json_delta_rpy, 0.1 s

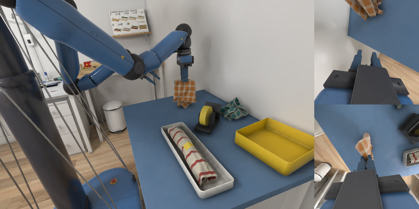R 586 60 154, 0 0 -100, -9 -100 0, 8. L 466 209 129, 69 -7 -72, -72 -9 -69, 30. Base. Camera 275 -688 397, 18 89 -42, 97 -24 -10

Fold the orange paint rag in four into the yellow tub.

{"right": {"position": {"x": -0.1, "y": 0.6, "z": 1.8}, "grip": 0.06}}
